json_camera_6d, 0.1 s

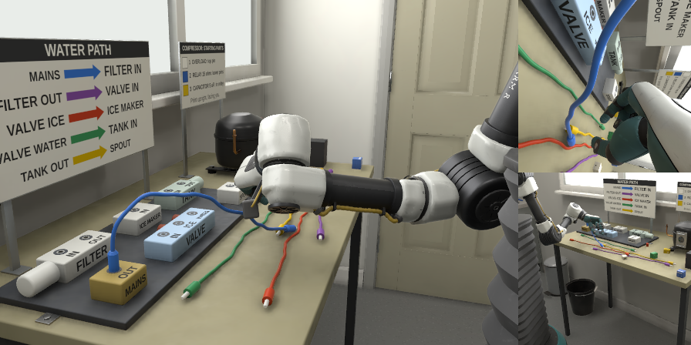R 24 54 863, 40 53 75, -81 -18 56, 12, tips 15 28 124, 15 66 125, 7 43 74, -10 40 66, -21 40 59. Base. Camera 353, 0 -97 -26
{"arm": {"position": [0.024, 0.054, 0.863], "rotation": [-0.430, 0.831, -0.352, -0.807, -0.180, 0.562], "gripper": 0.012, "thumb": [0.015, 0.028, 0.124], "index": [0.015, 0.066, 0.125], "middle": [0.007, 0.043, 0.074], "ring": [-0.010, 0.040, 0.066], "little": [-0.021, 0.040, 0.059]}, "base": [0.000, 0.000, 0.000]}

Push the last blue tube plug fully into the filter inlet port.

{"arm": {"position": [0.044, 0.067, 0.877], "rotation": [-0.367, 0.885, -0.286, -0.814, -0.157, 0.559], "gripper": 0.011, "thumb": [0.015, 0.029, 0.124], "index": [0.015, 0.066, 0.126], "middle": [0.007, 0.043, 0.074], "ring": [-0.010, 0.040, 0.066], "little": [-0.021, 0.040, 0.059]}, "base": [0.000, 0.000, 0.000]}
